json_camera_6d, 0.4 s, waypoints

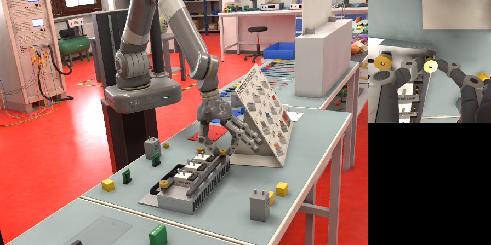R 125 90 1293, 23 93 27, 91 -11 -40, 20, tips 0 -22 175, 30 118 163, 0 22 178, -30 118 162. Base. Camera 606, -8 -94 -34
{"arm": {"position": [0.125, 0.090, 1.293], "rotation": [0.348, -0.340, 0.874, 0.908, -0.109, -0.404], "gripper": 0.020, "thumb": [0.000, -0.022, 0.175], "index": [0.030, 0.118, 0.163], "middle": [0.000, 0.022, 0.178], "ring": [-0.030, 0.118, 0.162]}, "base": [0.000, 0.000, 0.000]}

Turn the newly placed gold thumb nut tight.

{"arm": {"position": [0.125, 0.089, 1.293], "rotation": [0.803, -0.262, 0.536, 0.570, 0.070, -0.819], "gripper": 0.004, "thumb": [0.000, -0.012, 0.172], "index": [0.030, 0.104, 0.172], "middle": [0.000, 0.003, 0.171], "ring": [-0.030, 0.104, 0.171]}, "base": [0.000, 0.000, 0.000]}
